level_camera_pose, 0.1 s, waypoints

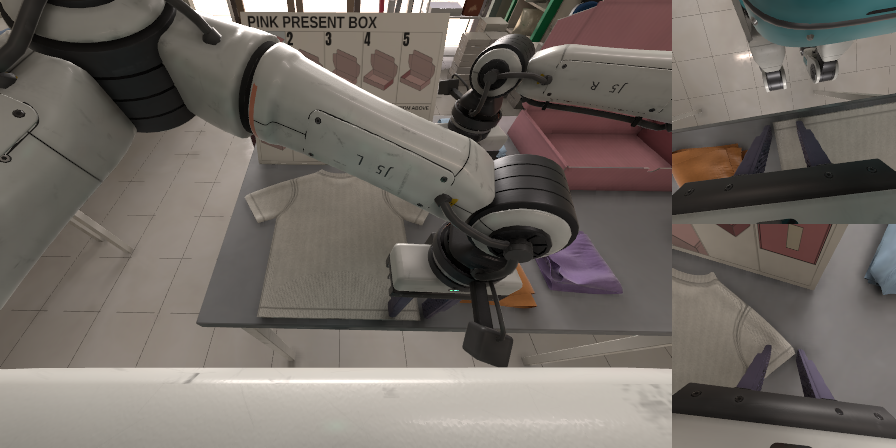R 206 400 353, -5 100 0, 99 5 11, 46. L 121 398 112, -5 100 0, -100 -5 3, 46. Base. Head 0 55. Camera 1218, 0 82 57, 100 0 0
R552600338495600500599505511046 L530600278495600500400495503046 B500500500 E500500

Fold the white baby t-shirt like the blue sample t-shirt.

R551600338496600500599504511046 L530600278497600500400497503046 E501500
